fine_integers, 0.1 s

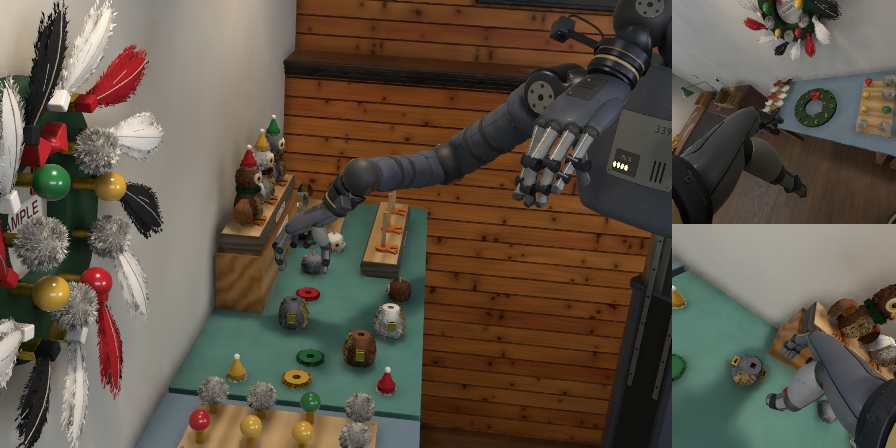R 467 -484 110, 1 1 -100, 67 -74 0, 67, tips 15 6 125, 24 88 125, 6 88 125, -10 40 66, -21 39 60. L 554 134 482, 0 0 -100, -100 0 0, 96, tips 15 12 123, 21 -106 124, 4 -106 125, -13 -107 122, -28 -104 102. Base. Camera 1332 672 775, -59 -72 -37, -79 62 5
46652,-48440,10963,-29280,-11337,-172,6707,1501,596,12456,2374,8803,12540,595,8803,12535,-991,4034,6648,-2141,3899,5993,55393,13377,48201,-22216,22204,-5,9600,1509,1199,12309,2107,-10566,12423,400,-10620,12530,-1251,-10689,12154,-2812,-10438,10221,0,0,0

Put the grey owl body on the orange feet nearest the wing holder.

49464,-46808,8544,-28834,-12487,-40,6685,1512,592,12455,2362,8745,12537,599,8783,12533,-994,4041,6660,-2096,3970,5947,55382,13396,48186,-22220,22214,-3,9600,1509,1199,12309,2107,-10566,12423,400,-10620,12530,-1251,-10689,12155,-2812,-10438,10221,2,-1,0
